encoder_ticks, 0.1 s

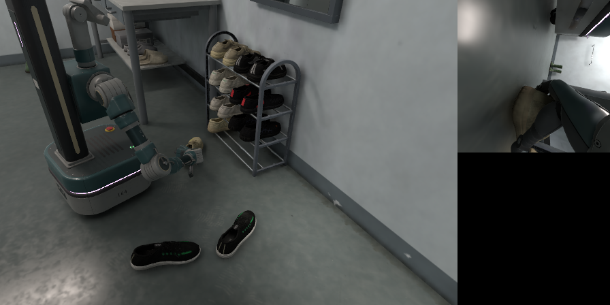R joints 4 37 -31 83 107 -51 -162, 448 -97 31, 68 46 -57, -55 84 1, 96, tips 23 -24 118, 21 103 125, 3 85 126, -14 81 123, -29 78 111. Torso joints 52. Base. Camera -405 -1289 1057, 58 58 -57, 72 -70 2
2097,2469,1699,2991,3270,1466,208,96,23,-24,118,21,103,125,3,85,126,-14,81,123,-29,78,111,52,0,0,2048

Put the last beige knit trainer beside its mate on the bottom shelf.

2097,2469,1700,2991,3270,1466,209,69,26,-2,124,22,84,128,4,73,126,-12,82,122,-28,78,110,52,0,0,2048
